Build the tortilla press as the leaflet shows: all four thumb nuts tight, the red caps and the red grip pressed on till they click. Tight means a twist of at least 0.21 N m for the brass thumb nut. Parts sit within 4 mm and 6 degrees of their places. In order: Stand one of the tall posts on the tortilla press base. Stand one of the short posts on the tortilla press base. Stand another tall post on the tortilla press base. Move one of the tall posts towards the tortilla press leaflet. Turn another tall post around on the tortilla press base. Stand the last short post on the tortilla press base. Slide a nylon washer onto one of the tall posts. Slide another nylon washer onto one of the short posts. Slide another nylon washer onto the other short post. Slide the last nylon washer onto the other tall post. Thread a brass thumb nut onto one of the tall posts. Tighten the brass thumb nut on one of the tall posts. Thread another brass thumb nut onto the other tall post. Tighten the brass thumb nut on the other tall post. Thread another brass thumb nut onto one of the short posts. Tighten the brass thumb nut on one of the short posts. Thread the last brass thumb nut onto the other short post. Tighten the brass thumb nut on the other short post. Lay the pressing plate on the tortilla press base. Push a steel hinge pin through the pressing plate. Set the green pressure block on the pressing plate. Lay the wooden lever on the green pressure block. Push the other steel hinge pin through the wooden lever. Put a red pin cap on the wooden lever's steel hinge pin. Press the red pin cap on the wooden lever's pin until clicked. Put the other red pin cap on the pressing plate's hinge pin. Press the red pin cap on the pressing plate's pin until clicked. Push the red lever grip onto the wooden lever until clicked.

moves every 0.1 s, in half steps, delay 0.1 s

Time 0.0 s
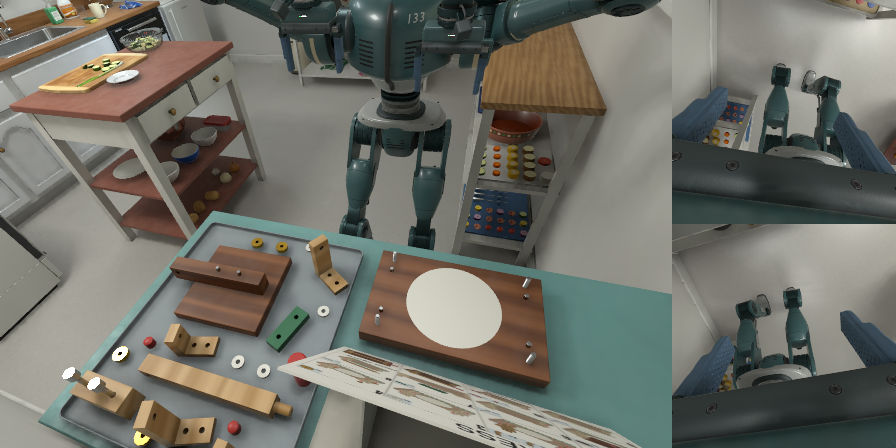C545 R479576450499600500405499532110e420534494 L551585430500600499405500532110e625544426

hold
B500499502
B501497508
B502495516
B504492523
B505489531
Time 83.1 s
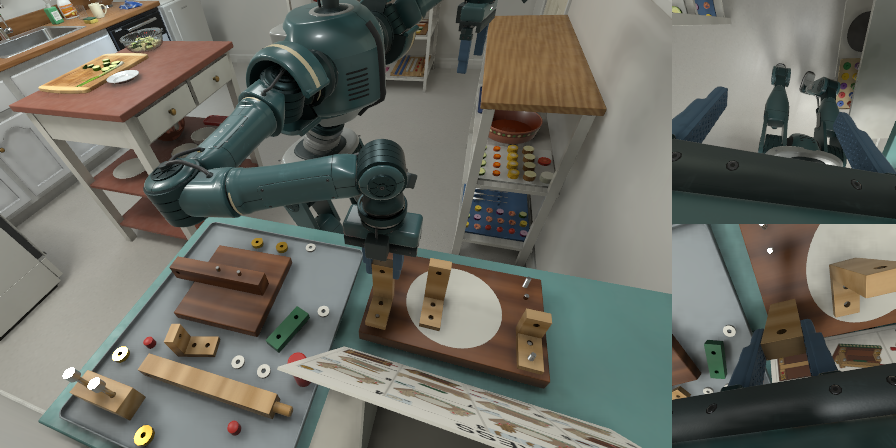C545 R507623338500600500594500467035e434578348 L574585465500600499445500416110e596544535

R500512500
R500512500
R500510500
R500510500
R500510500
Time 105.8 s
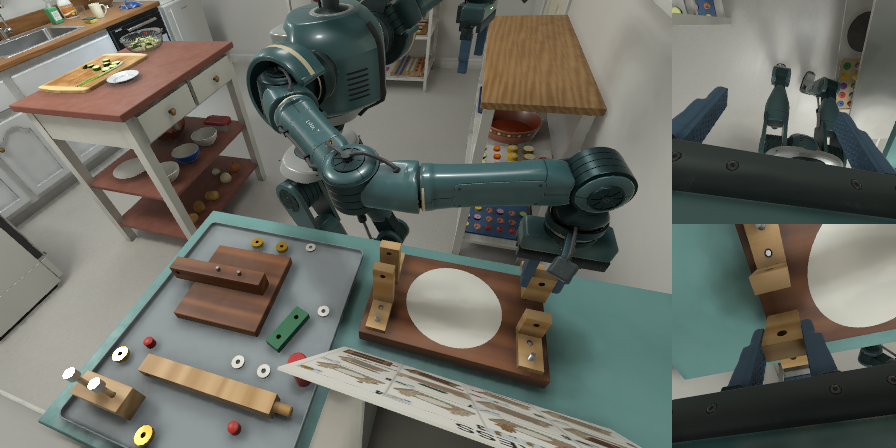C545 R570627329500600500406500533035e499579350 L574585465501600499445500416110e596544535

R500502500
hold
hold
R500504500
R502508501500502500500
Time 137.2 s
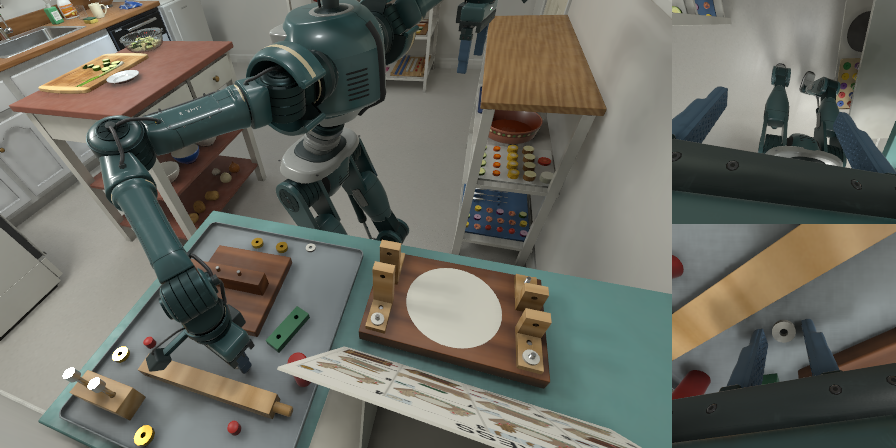C545 R437653315499600499417500556037e401572375 L574585465500600499445500416110e596544535

hold
R502500501500500500463
hold
hold
hold
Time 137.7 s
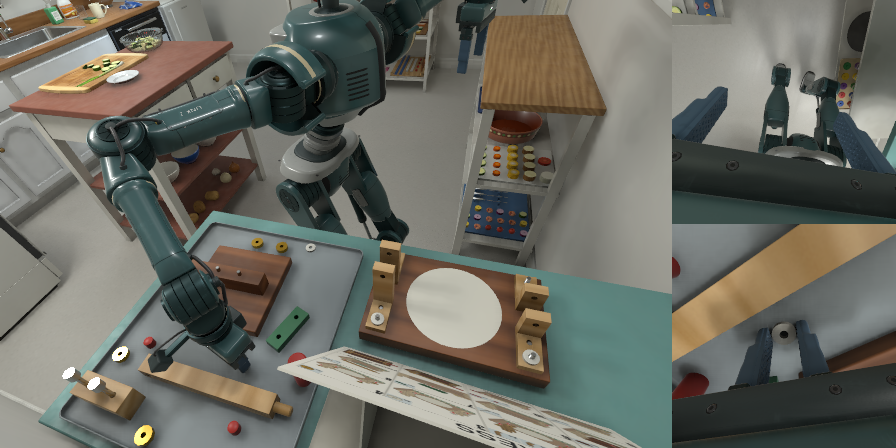C545 R438654315499600499417500556022e401572375 L574585465500600499445500416110e596544535

hold
hold
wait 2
R506474501
R519446503e493504510
R537428507
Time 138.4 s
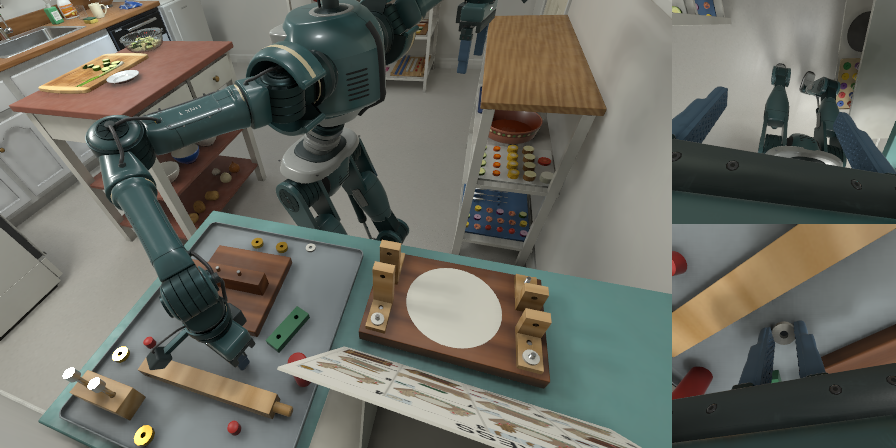C545 R439648315499600499417500556022e400572376 L574585465500600499445500416110e596543535

R553418510
R564416514
R569418514502498501500
R572422513
R575426515e530510461
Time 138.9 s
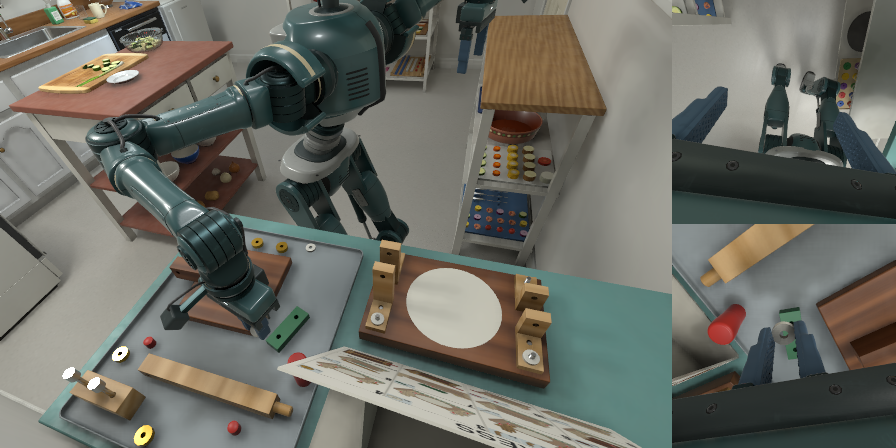C545 R457625319499600499417500556022e403571371 L574585465500600499445500416110e596543535

R583436516
R590448516
R598464519
R602478519
R604490520
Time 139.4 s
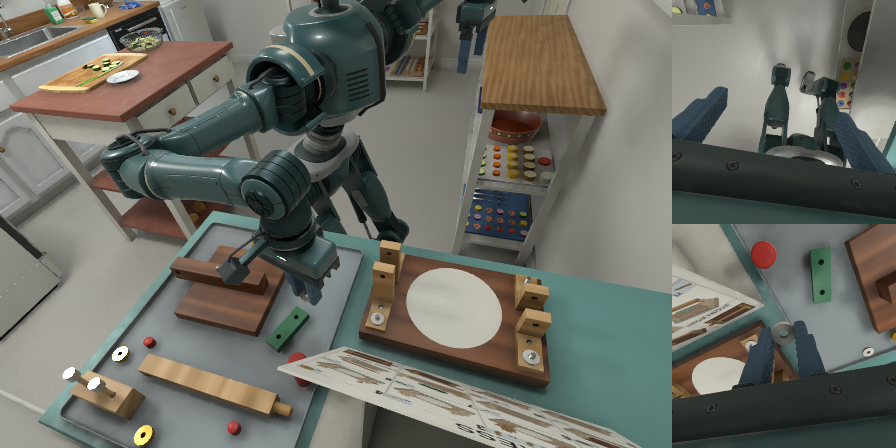C545 R482613324499600499417499556022e417573358 L574585465501600499445500416110e596544535

R604498520
R604500520
R605500518
R607500519500500500500e593504461
R606500521e594500468
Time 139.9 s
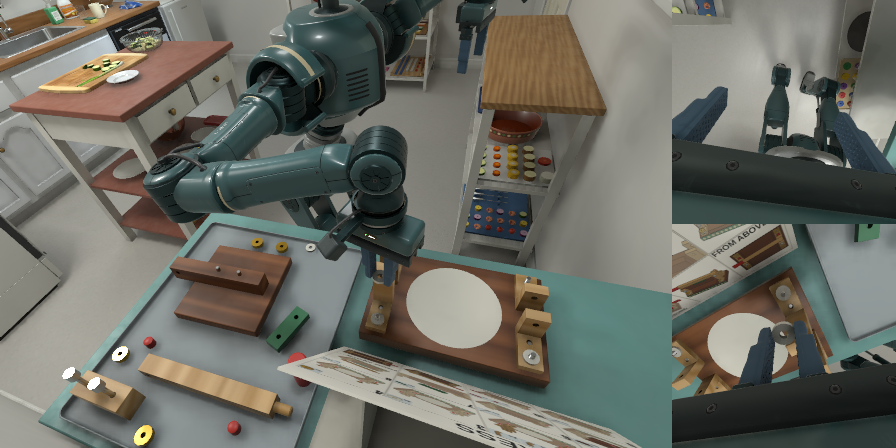C545 R511612329498600499417499556022e441575345 L574585465501600499445500416110e596543535

R604500520e593500474
R605500518e598500482
R605506518500498500500e599500489
R604514520
R602524519
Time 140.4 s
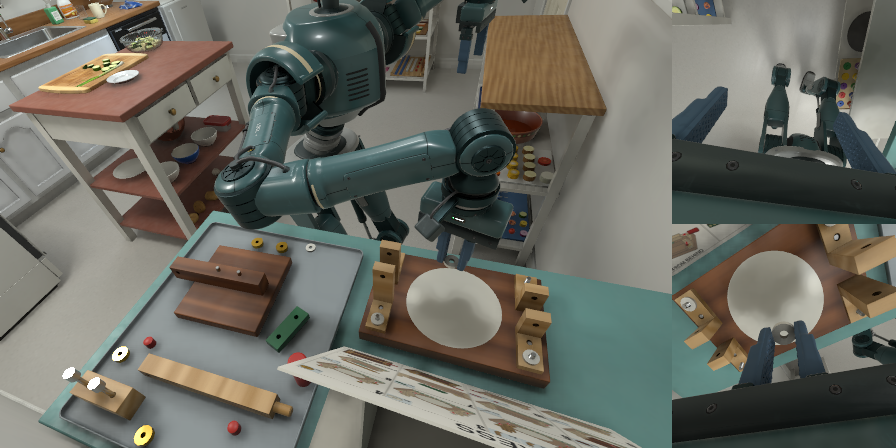C545 R540614335498600500417499556022e468575342 L574585465501600499445500416110e596544535

R598534517
R594546517
R590554516
R586560516
R581562513
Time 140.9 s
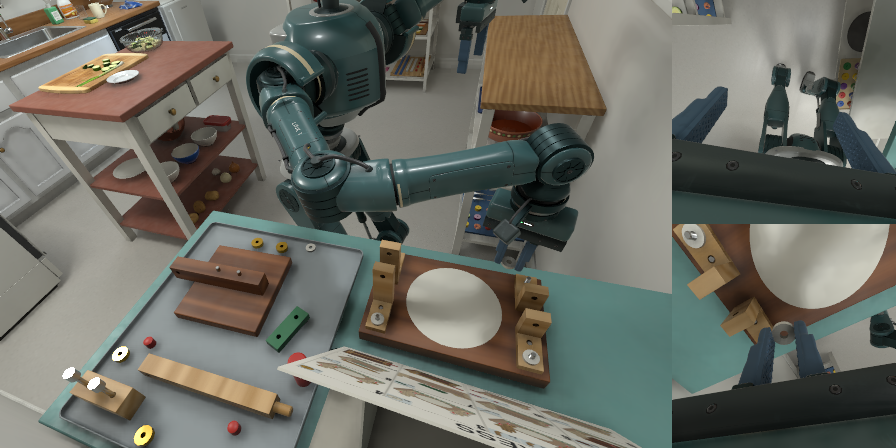C545 R566627340498600500417498556022e492579347 L574585465501600499445500416110e596544535

R560556509
R533544505
R513524500
R503508499
hold
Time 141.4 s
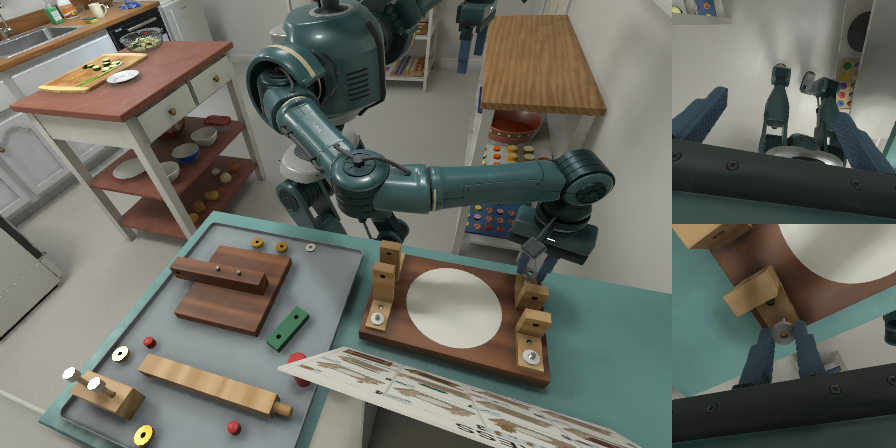C545 R574636342498600499417499555022e501583351 L574585465500600499445500416110e596544535

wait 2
R501504498
R502510496498500499500
R501512498
R500510500
R500510500
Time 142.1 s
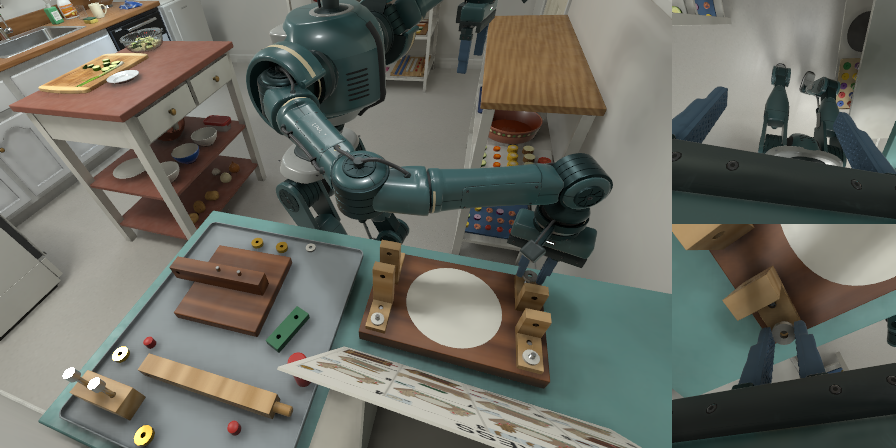C545 R575638341499600498417500555022e501584351 L574585465500600499445500416110e596544535

R500512500
R500512500
R500512500
R500512500
R500512500
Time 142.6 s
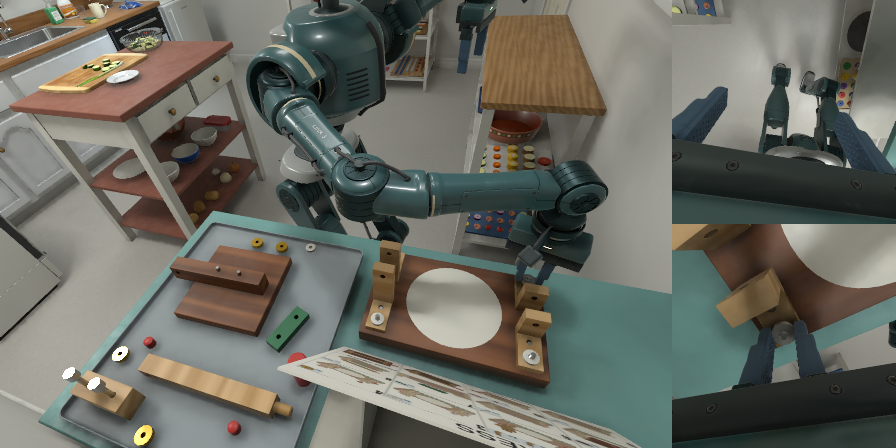C545 R575641341499600499417500555022e501585352 L574585465500600499445500416110e596544535

R501510498
R501510498
R500500500
hold
hold
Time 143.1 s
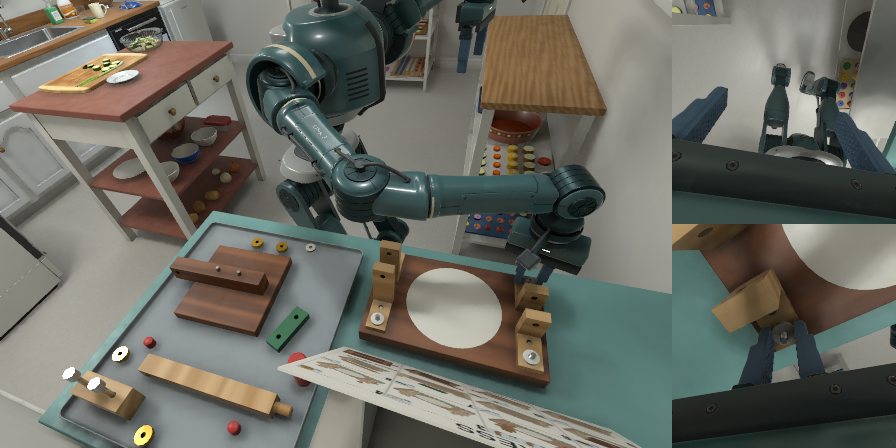C545 R575642341499600498417500555022e501586352 L574585465500600499445500416110e596544535

hold
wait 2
R500500500500500500510
R500500500501500498509
hold
R500500500500500500500
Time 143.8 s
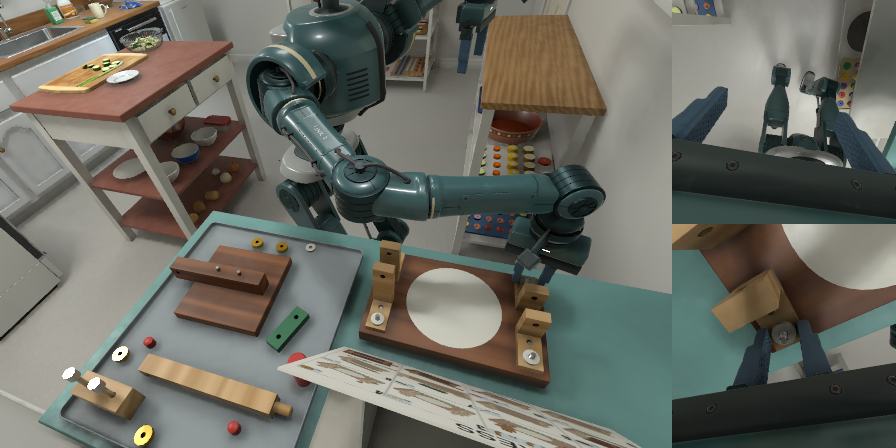C545 R575642341500600499417500555031e501586352 L574585465500600499445500416110e596544535

hold
R497484505499498502500
R491462513497494501500
R477458538495484502503
R462474564493474505500
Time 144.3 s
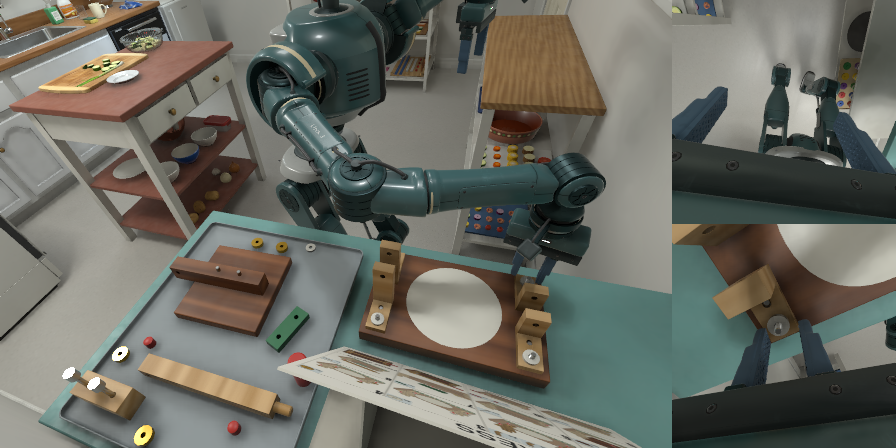C545 R572636345499600496413501550034e498583350 L574585465500600499445500416110e596544535

R454490575492468507500
R452500579490466506500
R451506581490466506500
R451506581491466505503
R452506579489466504500
